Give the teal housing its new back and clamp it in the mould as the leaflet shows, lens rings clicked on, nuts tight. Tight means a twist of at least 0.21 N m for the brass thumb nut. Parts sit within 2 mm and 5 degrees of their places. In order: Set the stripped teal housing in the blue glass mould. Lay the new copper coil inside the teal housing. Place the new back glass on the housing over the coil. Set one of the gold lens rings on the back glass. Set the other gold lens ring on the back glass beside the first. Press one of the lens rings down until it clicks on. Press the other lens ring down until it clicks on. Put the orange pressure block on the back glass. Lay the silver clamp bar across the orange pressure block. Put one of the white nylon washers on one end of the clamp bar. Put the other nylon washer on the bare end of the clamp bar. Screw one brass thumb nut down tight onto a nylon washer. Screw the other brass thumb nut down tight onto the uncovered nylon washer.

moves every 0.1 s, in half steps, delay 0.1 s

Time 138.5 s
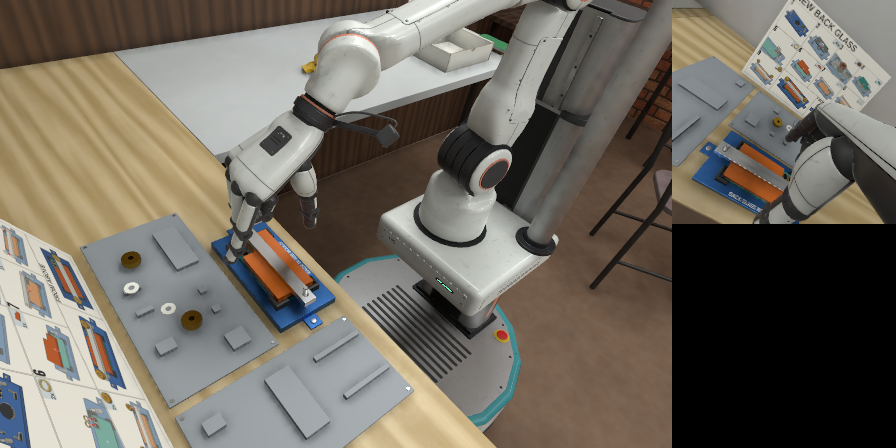C542 R488625383500600501422501437085t521493677i521636680m509562606r486557594l470555584e597534457

R476498489497492501500t500509499
R478498489498492499500t500510500i500494499
R479498488499492502500t500512500i500490500
R479500488499492502500t500512500i500489500
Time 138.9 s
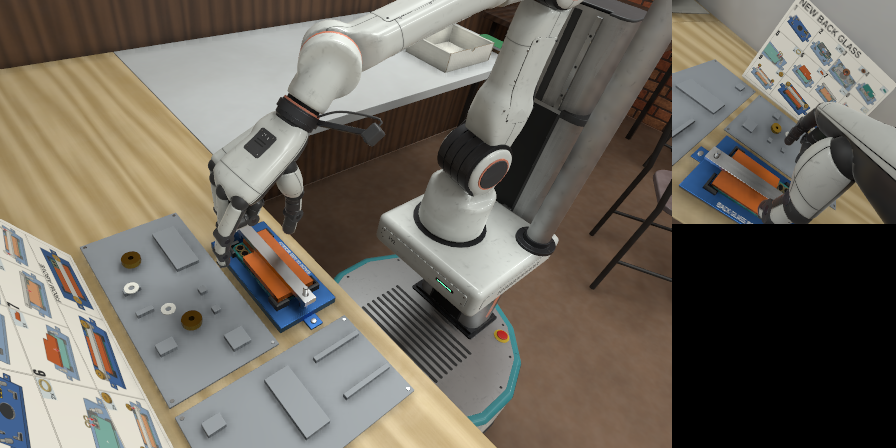C542 R483625381500600500426500432066t521507677i521628678m509562605r486557594l470555584e592533453

R478498489497492501500t500510500i500489500
R478498489498492499500t500509496i500489495
R478498489497492501500t500509489i500488488
R480500490497492501500t501510483i502488480
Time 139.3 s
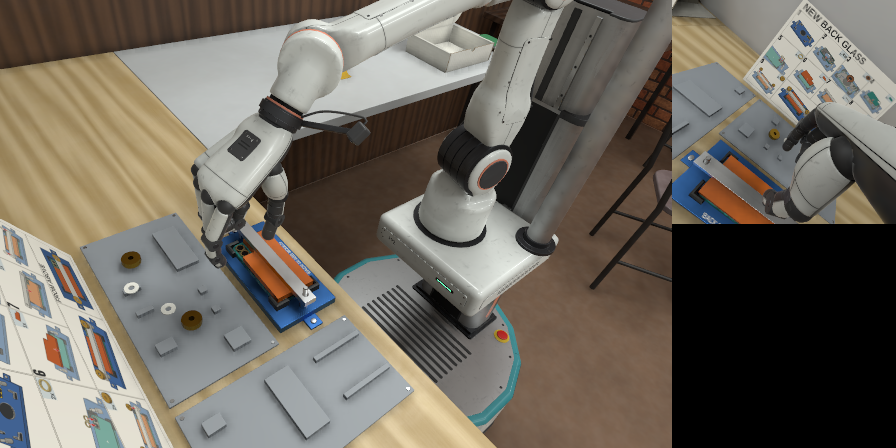C542 R478625378500600500431500428043t522522674i521611675m509562605r486557594l470555584e587533451

R480500490497492501500t500505488i502489484
R479500488499492502500t501504490i502490491
R479500488499492502500t501507494i501490498
R478500489497492501500t502512495i501494500
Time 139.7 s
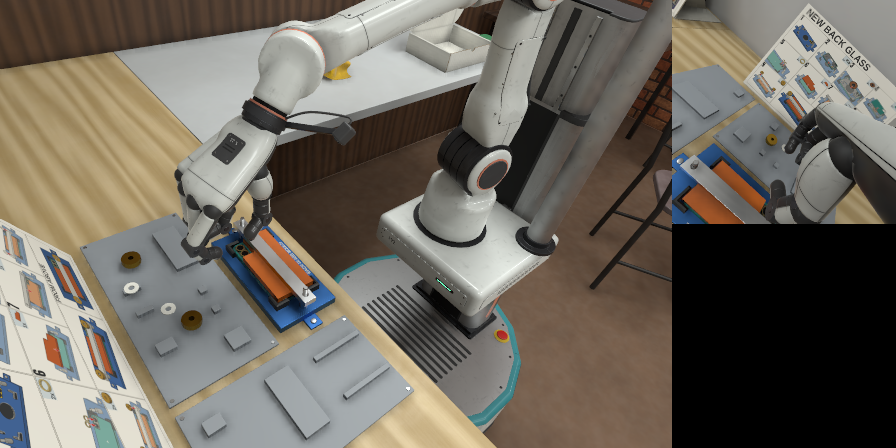C542 R474625376499600499435498424029t522530659i524598657m509562605r486557594l470555584e581533448

R478500489497492501500i500496500
R478502489497492501500t501506499i500498500
R480502490500492500500t499495500i500497500
R480502490500492500500t500496499i501496498m500500498r500500497l500501498
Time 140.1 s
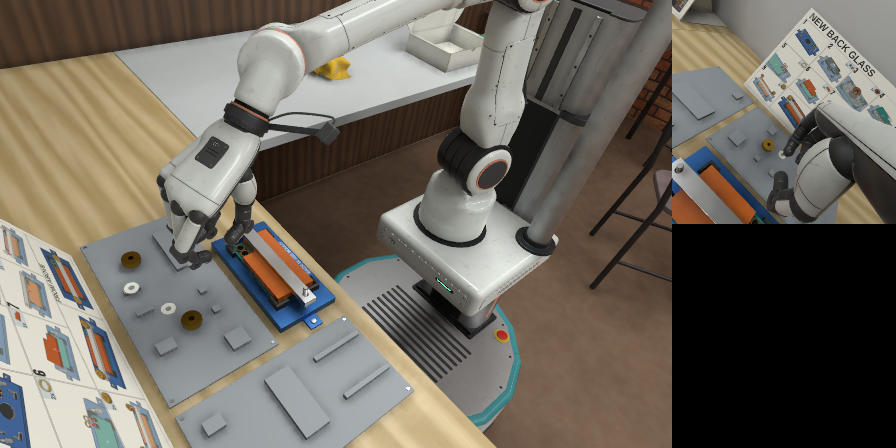C542 R468626373498600498441498420014t524541654i524591657m509562605r486557594l470555584e576534445

R479504488497492501500t500501500i500499499m500500501r500500499l500500501
R479506488497492501500t501502500m500500501l500500501
R480508490497492501500t500504500i500498500m500500498r500500499l501500499
R480508490497492501500t500503500i500501500m500501500r500500501l501500500
